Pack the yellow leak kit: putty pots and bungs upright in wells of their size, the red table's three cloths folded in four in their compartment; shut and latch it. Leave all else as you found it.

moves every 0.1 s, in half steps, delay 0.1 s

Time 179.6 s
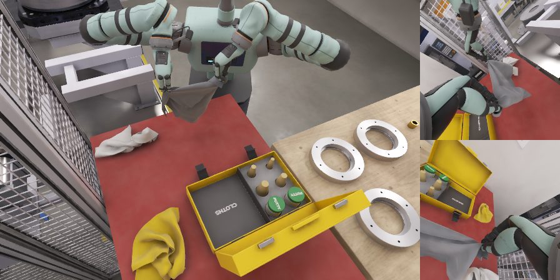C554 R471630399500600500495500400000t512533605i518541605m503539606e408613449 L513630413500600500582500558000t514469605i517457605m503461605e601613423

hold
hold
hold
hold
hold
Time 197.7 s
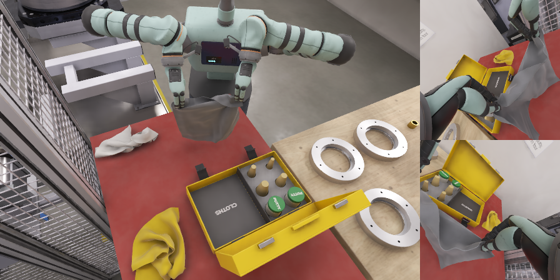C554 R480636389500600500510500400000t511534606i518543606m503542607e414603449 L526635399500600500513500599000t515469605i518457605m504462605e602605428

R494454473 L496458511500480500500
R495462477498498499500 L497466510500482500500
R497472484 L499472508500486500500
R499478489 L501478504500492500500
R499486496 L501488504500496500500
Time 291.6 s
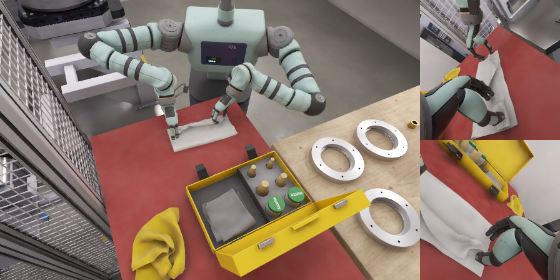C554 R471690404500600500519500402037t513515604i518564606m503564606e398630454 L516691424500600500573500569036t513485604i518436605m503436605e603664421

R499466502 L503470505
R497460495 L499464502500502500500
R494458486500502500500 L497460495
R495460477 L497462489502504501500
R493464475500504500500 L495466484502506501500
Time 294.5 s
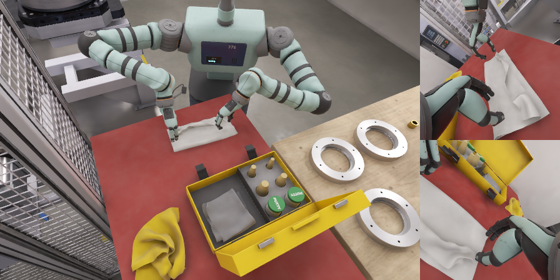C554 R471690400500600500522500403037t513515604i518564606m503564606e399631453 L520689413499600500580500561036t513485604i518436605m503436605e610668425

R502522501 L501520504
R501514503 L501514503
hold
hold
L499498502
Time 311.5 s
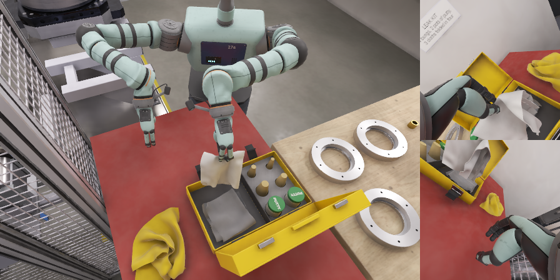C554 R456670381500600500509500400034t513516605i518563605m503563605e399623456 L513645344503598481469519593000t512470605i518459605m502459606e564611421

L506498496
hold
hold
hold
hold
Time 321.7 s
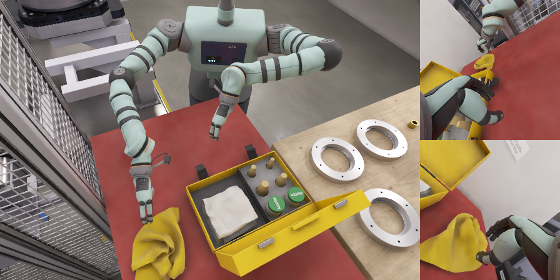C554 R461683315506588453511453413034t513516605i518563605m503563605e430648426 L510672392499600499542502591032t513482604i518438605m503438605e594612422

R502532480 L491504541503516497500
R502522488 L495502530503512499500
R502510494498502499500 L499500516
hold
hold
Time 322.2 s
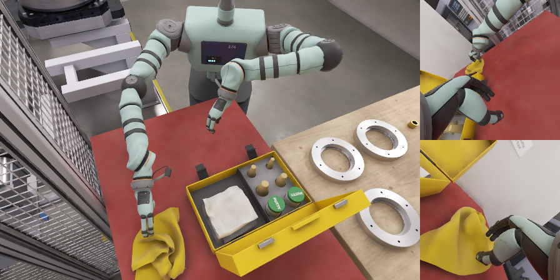C554 R461689311506588452511452413034t513516605i518563605m503563605e437652424 L509673398500600500550500587032t513482604i518438605m503438605e594612422

R502496507
hold
hold
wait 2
R501496509
hold
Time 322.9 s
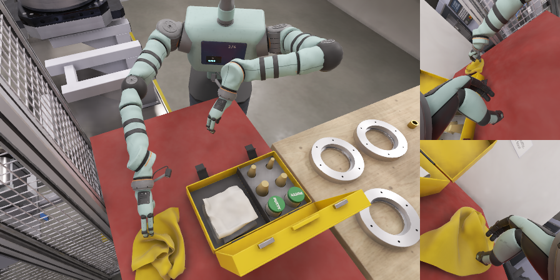C554 R461689311506587452511451413034t513516605i518563605m503563605e436652424 L509673398500600500550500587032t513482604i518438605m503438605e594612421

R501496509
hold
hold
hold
R503498505
R503502505
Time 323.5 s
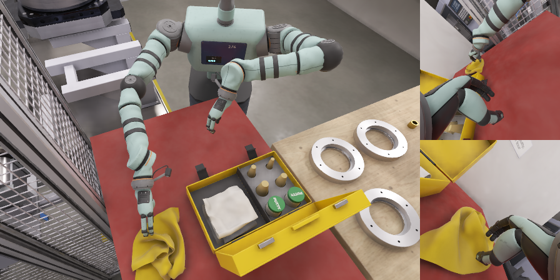C554 R461689312506587452511451413034t513516605i518563605m503563605e436652424 L509673398500600500550500587032t513482604i518438605m503438605e594612421

R502506507
R502510507
R502510507
R502508507
R503504505
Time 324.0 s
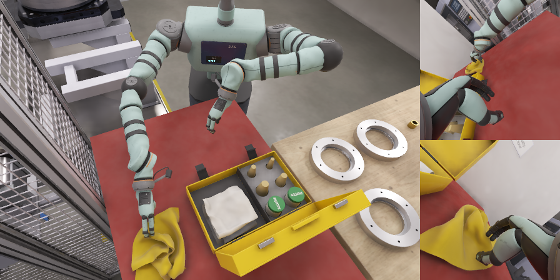C554 R461692312506587452511452413034t513516605i518563605m503563605e436654424 L509673398500600500550500587032t513482604i518438605m503438605e594612421

R503502505
hold
hold
R498502514
R494502525502500501500t500497500
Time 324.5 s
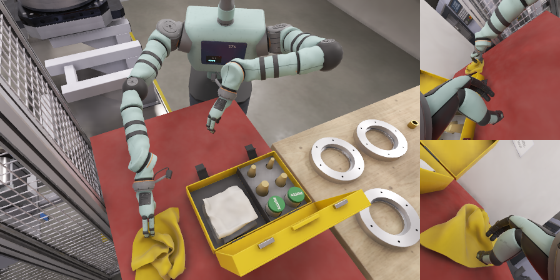C554 R461692312506587452511452413032t513518604i518563605m503563605e435654424 L509673398500600500550500587032t513482604i518438605m503438605e594612421

R490500539 L499496502
R487500548504500501500
R484498556504500499500t500494501
R482500562506498500500t500494501
R482500562506498500500t500494501
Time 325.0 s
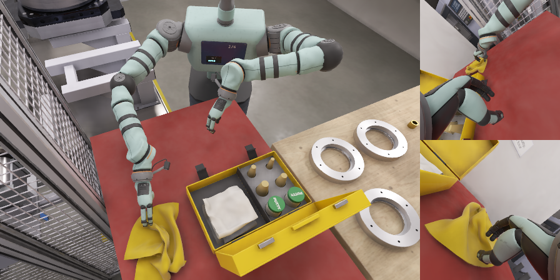C554 R457692323506589454511454412032t513518604i518563605m503563605e420653432 L509673398500600500550500587032t513482604i518438605m503438605e594612421

R484502562506500500500t500494501
R486502563506500500500
R488502563508500501500
R493504563508500501500t499493500
R495504561508500501500
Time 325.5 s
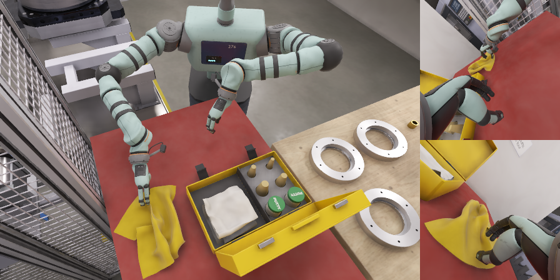C554 R453692340505591459511459410033t513517605i518563605m503563605e407650442 L509673398500600500550500587032t513482604i518438605m503438605e594612421

R499504563508500501500
R503504564508498501500
R505504564508498502500t500493501
R507502563508500502500
R509504564508500501500t500492501
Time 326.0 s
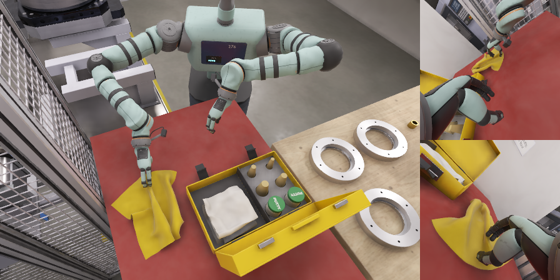C554 R453693356504593464512464407033t512517604i518563605m503563605e400646450 L509673398500600500550500587032t513482604i518438605m503438605e594612421

R512504562508500501500
R514504561508500501500
R516504562508500501500
R520504561510500501500t501493501
R523504560510500501500
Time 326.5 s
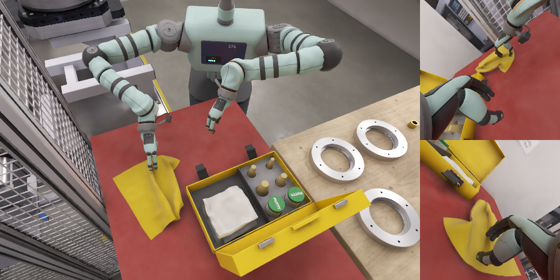C554 R456693373503596471512471405034t512516604i518563605m503563605e396643456 L509673398500600500550500587032t513482604i518438605m503438605e594612421

R526506557508500501500t501493501
R529506555508500501500
R526506550
R522504543506500500500e504494495
R517504533t502493500e504486493
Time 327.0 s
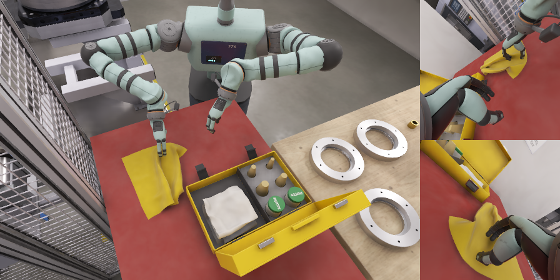C554 R463693387503597477512477403034t512516605i518563605m503563605e395641457 L509673398500600500550500587032t513482604i518438605m503438605e594612421

R512504523504498499500e506482494
R506504513
hold
Rt502495500
Rt502495501
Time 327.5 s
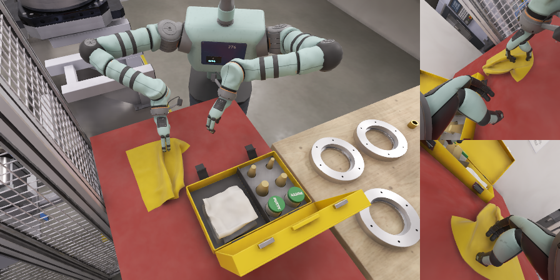C554 R465694390503598480512480403035t512515604i518563605m503563605e396638456 L509673398500600500550500587032t513482604i518438605m503438605e594612421

R501500503t501499500i500498500m500498500 L499498502500502500500t500499500i500502500m500502500
R501492503t501501500i500499500m500499500 L494498500500506500500t500497500i500501500m500501500
R499480502502502501500t501511498i500494499m500497499 L488500498500512500500t500490498i500505499m500503499
R498462499504500501500t500504500i500498500m500498500 L480502498500518500500t499500500i499500500m500501500
R494452498506500502500t500509499i500495500m500497500 L472502497500524500500t500494499i500505500m500503500
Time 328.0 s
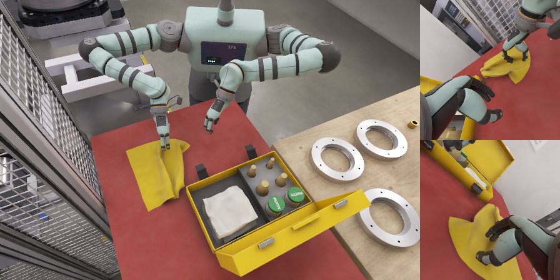C554 R464690390503598482512481403026t513521604i518559604m503560604e396635457 L506674398500600500557500582023t513477603i518441604m503440605e593615420

R477454495510498503500t499498501i500501501m500499501 L466502495500530500500t500504501i500499501m500500501
R457464490512496502500t500505499i500497500m500498500 L462506494499532502500t500503501
R445476489510496501500t499497500i500502500m500501500 L461506492499534502500m500499500
R439486487510496501500t500498500 L463506492499534502500
R437492486512496502500m500501500 L462506494499534502500
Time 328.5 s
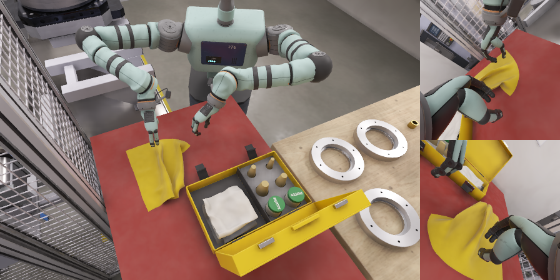C554 R452682388502600491516491402025t513521604i518559605m503559605e393629464 L495675395500600500579500561027t513480604i518440605m503441605e587622417

R439494487510496503500t500498501 L462510494499534502500
R441498487510496503500 L460518494499532502500
R445506487510496503500 L462528494500532500500
R459520489 L468536494500528500500
R475530492 L474540496499522502500
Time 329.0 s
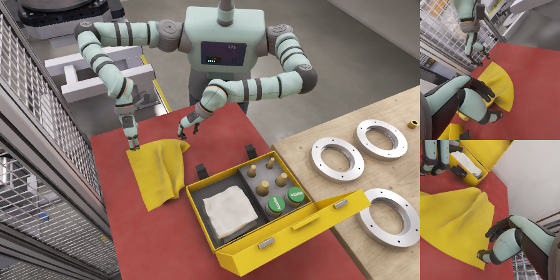C554 R437684384500600500519500402028t513519605i518560605m503560605e391629468 L484682393501600501594499535028t513480605i518440605m503440605e578633414

R489526496500500500500 L482532498497516501500
R494518498 L487520500497510501500
R497508501 L496508501499506502500
L501500503
hold
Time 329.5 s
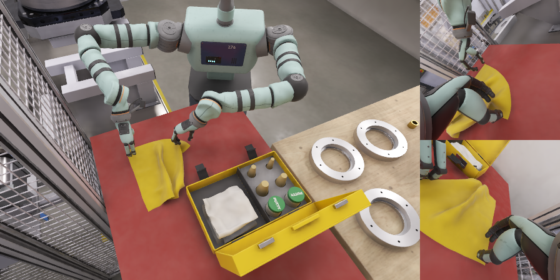C554 R434689383500600500519500402028t513519605i518560605m503560605e391630468 L481688392500600500597500526028t513480605i518440605m503440605e575639413

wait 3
R503496499
R503496497
hold
hold
L501498503
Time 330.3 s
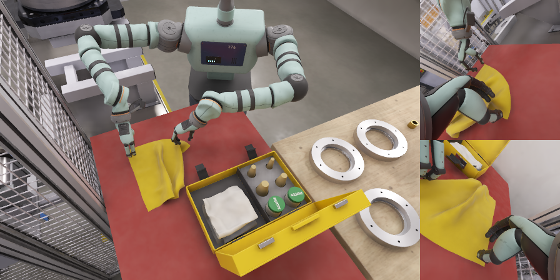C554 R434689382500600500519500402028t513519605i518560605m503560605e391631467 L481688392500600500597500526028t513480605i518440605m503440605e575639413

hold
R501498503
R501502503 L502502501
R500504500 L502506501
R498506499 L499510502
R498510499 L497514501
R498514499 L497516501
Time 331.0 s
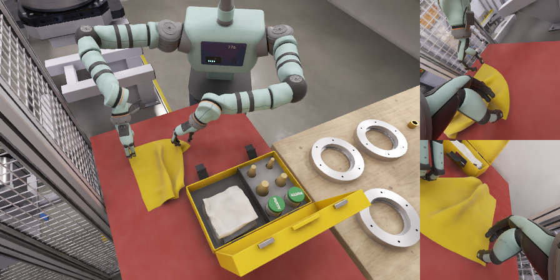C554 R434692382500600500519500402028t513519605i518560605m503560605e391632467 L480691392500600500597500526028t513480605i518440605m503440605e574641413

R497514501 L499516502
R501510503 L502514501
R504508501 L502510501
R504506501 L501506503
R501502503 L501504503
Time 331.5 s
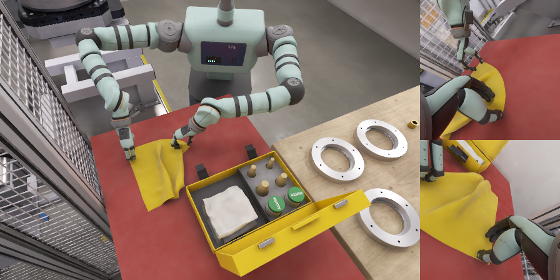C554 R433695381500600500519500402028t512519605i518560605m503560605e391633466 L480695392500600500597500526028t513480605i518440605m503440605e574643413

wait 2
Rt500502500m500499500 Lt500498500i500502500m500501501
Rt500505500i500496500m500496500 Lt500494500i500505500m500504500
Li500505500
Rt500505500m500496500 Lt500495500i500505500m500505500
Rt500505500i500496500m500496500 Lt500495500i500506500m500504500
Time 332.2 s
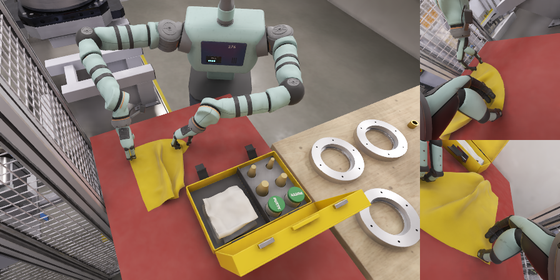C554 R433695382500600500519500402022t512522605i518557605m503556605e391633466 L480695392500600500597500526019t512476605i518444605m503444605e574644413

Rt500505500i500496500m500496500 Lt500495500m500504500
Rt500505500i500496500m500496500 Lt500495500i500506500m500504500
Rt500505500i500496500m500496500 Lt500495500i500506500m500504501
Rt501506500i500496500m500496500 Lt500495500i500506500m500504501
Ri500496500m500496500 Lt500495500i500506500m500505500
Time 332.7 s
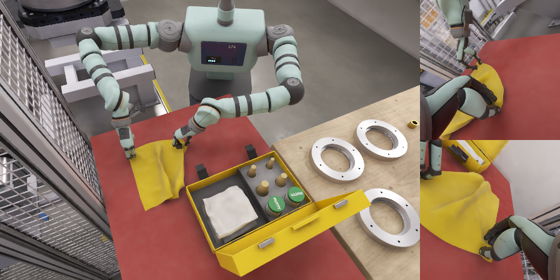C554 R433695382500600500519500402011t512527605i518552605m503551605e391633466 L480695392499600500597500526007t512470605i518452606m503450605e574644413

Rt501506499i500495500m500495500 Lt500494500i500507499m500505500
Rt500506499i500495500m500495500 Lt500493500i500507499m500505500
Rt500506500i500495500m500495500 Lt500492499i500507498m500505500
Ri500495500m500495500 Lt500497499m500506500
Rt500503500i500494499m500495500 Li499503499m500507499
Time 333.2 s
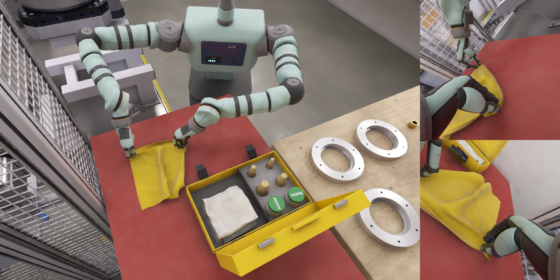C554 R433695382500600500519500402001t513533605i518546606m503545606e391633466 L479695392499600500597500526000t512468606i519457606m503455606e574643413

Rt500500499i500493498m500494499 Lt501486496i498508497m500504498
Rt500507498i500495499m501497499 Lt502475491i498513494m501505496
Rt501518494i499489496m501495497 Lt504465484i497518490m501508494
Rt503528488i498484492m501492495 Lt504469485i498517491
Rt504533484i498481490m501490494
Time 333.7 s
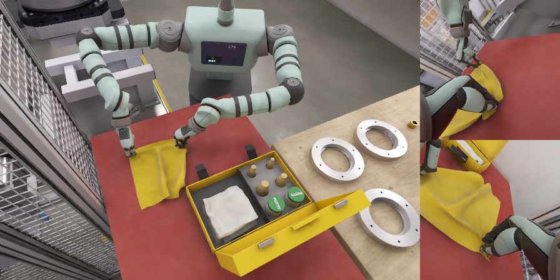C554 R433695381500600500519499402000t513531606i518544606m504543606e391633466 L480695392500600500597500526000t510460604i517462604m503460604e574644413

Lt506476488i498515492
hold
Rt503531485
hold
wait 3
R501494503 L501490503
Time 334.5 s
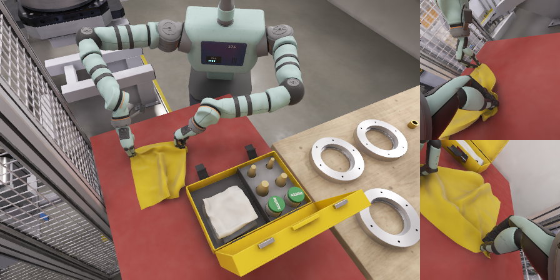C554 R433695381500600500519500402000t513533606i517544605m507544606e391633466 L480695392500600500597500526000t510458604i517463604m503459604e574644413

R501484503 L503478503
R502466501 L503466503
R503454503 L504456508500498500500e497468501
R506446508 L508448513500492500500
R507442511500502500500 L510444516500486500500
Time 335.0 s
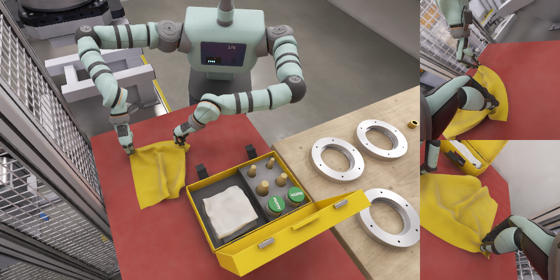C554 R433688382500600500519500402000t513533606i517543605m507544606e391629468 L480688393500600500596500527000t510458603i517463604m503459604e575636414

R506444513500504500500 L511446518500480500500t502505501i500496501m501498501
R508446513500506500500 L512446521500474500500
R510446514500506500500i499482491 L515446524500472500500t503498498i500501499m501500500
R510446514500504500500 L515448524500474500500t503489494i500507497m500504498
R510452514500504500500 L513454519500476500500t502494497i500504499m500503499
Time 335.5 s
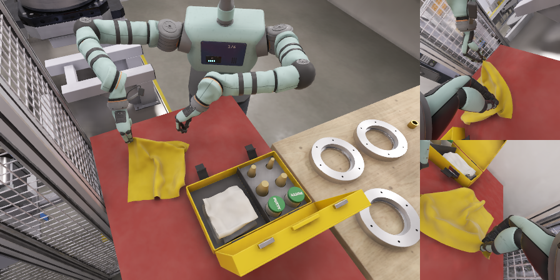C554 R435673385500600499515499401000t513532606i517543605m507544606e391625471 L483673398500600500588501548000t511459603i518461604m503457605e578621416

R509460511 L510462516501480498500t501501500i501499501m499500500
R506468508502502501500 L508470513501486498500t500502500
R504478506502502501500 L507480511502490501500t500503500i500498501m500499501
R503488503 L504488506t500502500m500499501
L503494503t500501500
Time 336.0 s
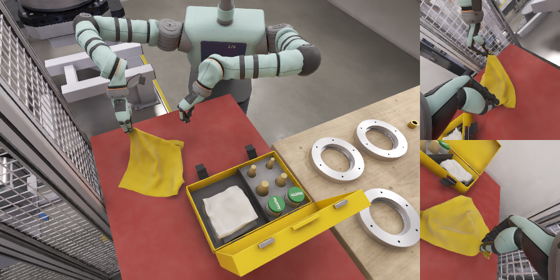C554 R436665387500600500513500401000t514532606i517543605m507543606e391623472 L485666401500600500580500560000t511460602i519460605m503457605e578614419

R501496503 Li501499500
hold
Lt499501499
Li501497501
L502498501i502496501
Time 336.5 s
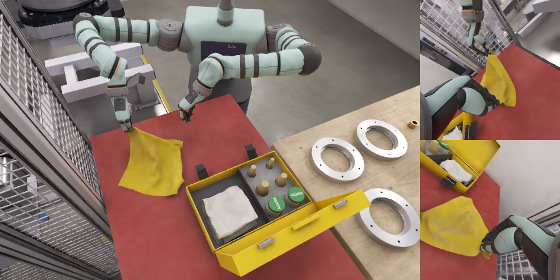C554 R436665387500600500513500401000t514532606i517543605m507543606e391623472 L485665401500600500580500560000t510461602i519462604m503457606e578614419

L496504499500504500500t499509501i503490503m499493501
L490510497500508500500t499521502i503479504m498482502
L487516496498512499500t499526502i502474503m499480501
L483520493498514499500t501520501i500479501m500487499
L480522491500516500500i500487499m502491499
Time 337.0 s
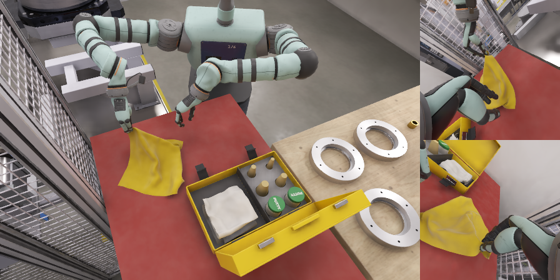C554 R436665387500600500513500401000t514532606i517543605m507543606e391623472 L481669399501600500585499553031t509484604i521442609m501438607e575619417

L478526491499518502500t502504500i499491498m502496499
L478526491499520502500i498494498
L478526491499520502500t501500500i498498498
L480528491500518500500
L482530492500514500500t501499501i499502499
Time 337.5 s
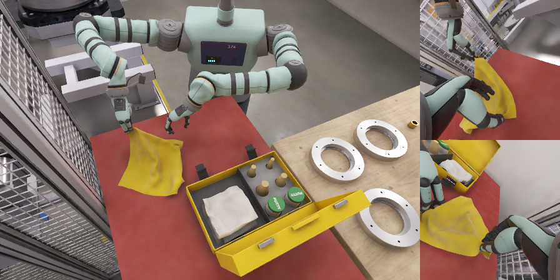C554 R436665387500600500513500401000t514532606i517543605m507543606e391623472 L475677396501600501593499537040t511487604i519434606m503435606e570629415

L485532495499512502500
L490532497499508502500t502499501i499501500m500501500
L494528500499506502500t501499500m500501499
L498524499
L500518500498502499500
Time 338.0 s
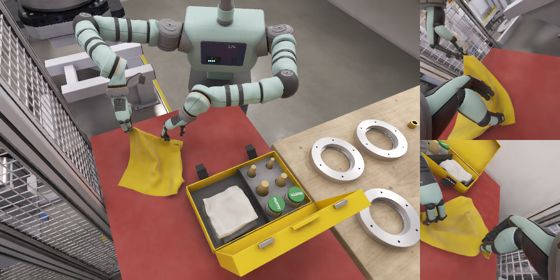C554 R436665387500600500513500401000t514532606i517543605m507543606e391623472 L472686395500600501595500530038t512486604i518436606m503436605e567637414

L499510502i500500499
hold
hold
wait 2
L502500501
L502504501
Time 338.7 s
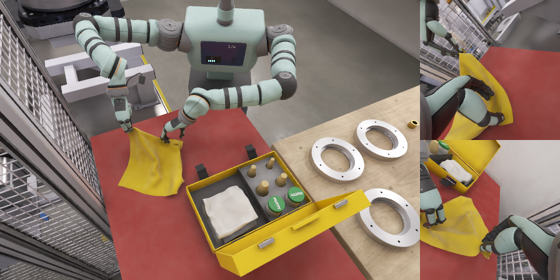C554 R436665387500600500513500401000t514532606i517543605m507543606e391623472 L471688395500600500596500530038t513486604i518436605m503436605e566638414

L501510503
L503514503
L503516503
L501516503
L501516503
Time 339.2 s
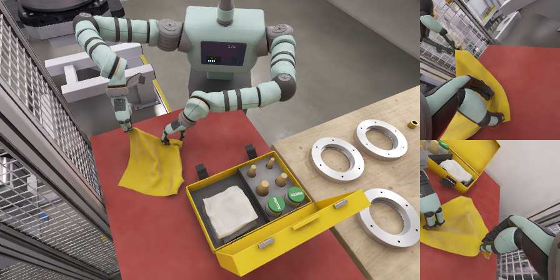C554 R436665387500600500513500401000t514532606i517543605m507543606e391623472 L471692395500600500596500530038t513486604i518436605m503436605e566641414

L501512503
L501508503
L504504501
L504502501
hold
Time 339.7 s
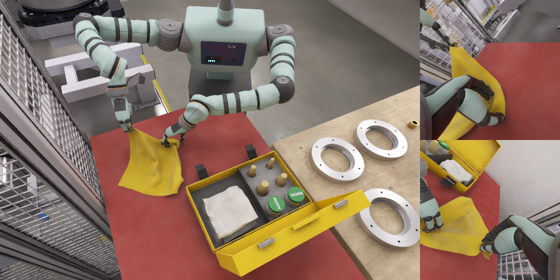C554 R436665387500600500513500401000t514532606i517543605m507543606e391623472 L471695394500600500596500530038t513486604i518436605m503435605e566642414

Lm500500501
hold
Lt500498500i499502500m500502501
Lt500495500i500504500m500504500
hold
Lt500496500i500504500m500504500
Lt500496500i500504500m500504500
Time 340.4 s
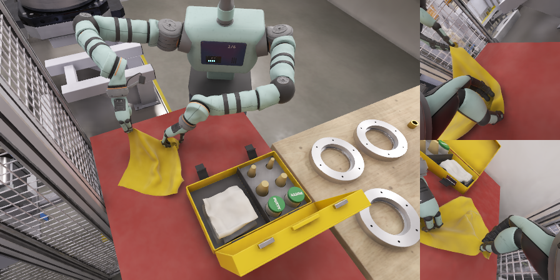C554 R436665387500600500513500401000t514532606i517543605m507543606e391623472 L471695394500600500596500530030t513482604i518439605m503439604e566643414

L503500503m500504501
Lt500497500i500504500
Lt500496500i500504500m500504500
Lm500504500
Lt500496500i500504500m500504500
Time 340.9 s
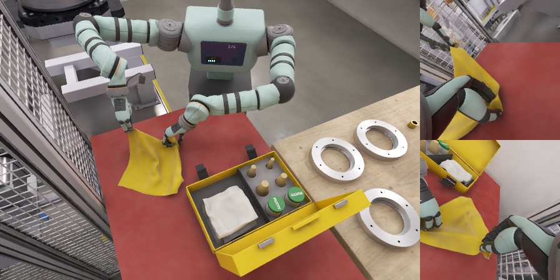C554 R436665387500600500513500401000t514532606i517543605m507543606e391623472 L471695395500600500596500530021t513477604i518445605m503443605e565642414

Lt500496500i500504500m500504500
Li500504500
Lt500496500i500504500m500504501
Lt500496500i500504500
Lt500496500i500504500m500504500
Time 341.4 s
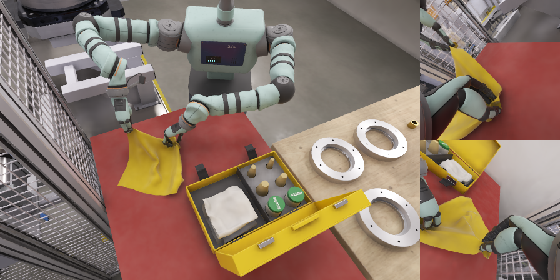C554 R436665387500600500513500401000t514532606i517543605m507543606e391623472 L471695395500600500596500530011t513472604i518450605m503447605e565642414

Lt500496500i500505500
Lt500496500i500505500m500499500
Lt500495500i500505500m500499500
Lt500495500i500506500
Lt500494499i500506499
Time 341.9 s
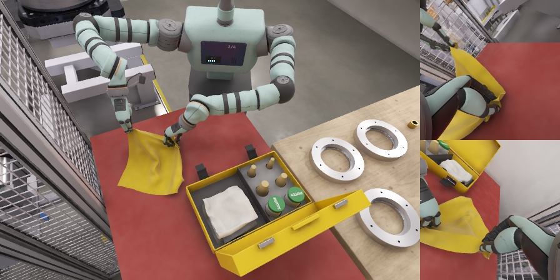C554 R436665387500600500513500401000t514532606i517543605m507543606e391623472 L471695395500600500596500530006t513469605i518454606m503447605e565642414

Lt500492499i499502499
Lt500493499i499503499
Lt502485495i498510496m500503499
Lt503477490i498518493m500507498
Lt505470485i498522490m501509497
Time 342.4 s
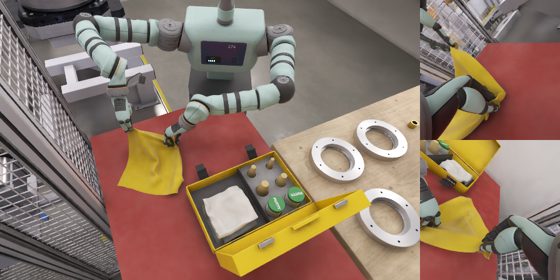C554 R436665387500600500513500401000t514532606i517543605m507543606e391623472 L471695395500600500595500530002t511466605i518455606m503449604e565642414

Lt505472485
Lt505472485i497522489m501507497
Lt505472486
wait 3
Le498492499
Le494478500
